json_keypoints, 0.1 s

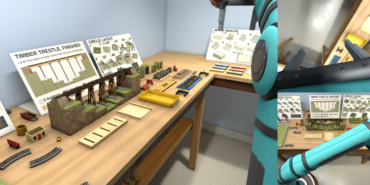R 639 -177 377, 0 0 -100, 0 100 0, 110. Base. Camera -134 241 445, 92 -6 -38, -7 -100 -1
{"arm": {"points": [639.1, -177.0, 497.0, 638.8, -241.9, 376.9, 638.8, -111.9, 377.1]}, "base": [0.0, 0.0, 0.000]}

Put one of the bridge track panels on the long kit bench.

{"arm": {"points": [643.7, -159.6, 494.8, 641.9, -216.7, 374.6, 644.9, -101.8, 374.9]}, "base": [0.1, -0.1, 0.000]}
